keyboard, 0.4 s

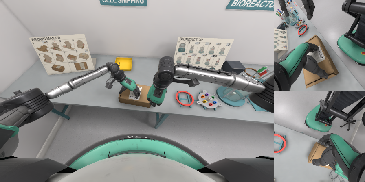R 122 422 262, 21 77 60, -26 64 -73, 70, tips 15 4 124, 21 89 126, 4 89 125, -13 90 121, -28 92 108. L -55 525 324, -13 99 -3, -97 -13 19, 96, tips 15 12 123, 21 -106 124, 4 -106 125, -13 -107 122, -28 -105 102. Base. Head 0 54. Camera 624, 0 83 56, 100 0 0

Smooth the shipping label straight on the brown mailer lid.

R> x1 L> f1
